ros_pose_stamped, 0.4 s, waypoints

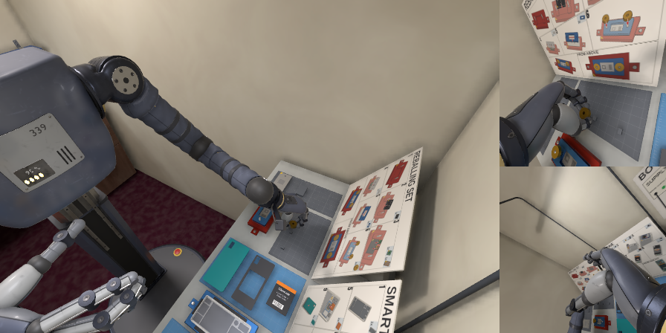R 431 -46 470, 3 100 0, 100 -3 -9, 96, tips 15 -12 123, 21 106 124, 4 106 125, -13 107 122, -28 104 102. L 523 360 61, 1 0 -100, -62 -78 -1, 17, tips 15 -28 124, 24 -60 125, 5 -62 125, -10 -40 57, -21 -40 52. Camera 669 -42 739, -43 57 -70, 82 56 -5
right_pose: {position: {x: 0.4312, y: -0.0465, z: 0.4699}, orientation: {x: -0.528, y: -0.470, z: -0.486, w: 0.514}}
right_gripper: {position: 0.0960}
right_thumb: {thumb_x: 0.0149, thumb_y: -0.0120, thumb_z: 0.1231}
right_index: {index_x: 0.0211, index_y: 0.1057, index_z: 0.1242}
right_middle: {middle_x: 0.0039, middle_y: 0.1063, middle_z: 0.1253}
right_ring: {ring_x: -0.0125, ring_y: 0.1067, ring_z: 0.1216}
right_little: {little_x: -0.0281, little_y: 0.1044, little_z: 0.1022}
left_pose: {position: {x: 0.5229, y: 0.3603, z: 0.0614}, orientation: {x: -0.945, y: 0.328, z: -0.006, w: 0.003}}
left_gripper: {position: 0.0175}
left_thumb: {thumb_x: 0.0149, thumb_y: -0.0285, thumb_z: 0.1240}
left_index: {index_x: 0.0243, index_y: -0.0596, index_z: 0.1252}
left_middle: {middle_x: 0.0054, middle_y: -0.0623, middle_z: 0.1253}
left_ring: {ring_x: -0.0099, ring_y: -0.0405, ring_z: 0.0572}
left_little: {little_x: -0.0212, little_y: -0.0401, little_z: 0.0518}

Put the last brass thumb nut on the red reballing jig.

right_pose: {position: {x: 0.4311, y: -0.0467, z: 0.4700}, orientation: {x: -0.528, y: -0.470, z: -0.486, w: 0.514}}
left_pose: {position: {x: 0.4537, y: 0.3433, z: 0.0632}, orientation: {x: -0.982, y: 0.191, z: 0.000, w: 0.004}}
left_gripper: {position: 0.0028}
left_thumb: {thumb_x: 0.0161, thumb_y: -0.0454, thumb_z: 0.1190}
left_index: {index_x: 0.0227, index_y: -0.0519, index_z: 0.1225}
left_middle: {middle_x: 0.0054, middle_y: -0.0539, middle_z: 0.1220}
left_ring: {ring_x: -0.0098, ring_y: -0.0419, ring_z: 0.0559}
left_little: {little_x: -0.0211, little_y: -0.0409, little_z: 0.0512}
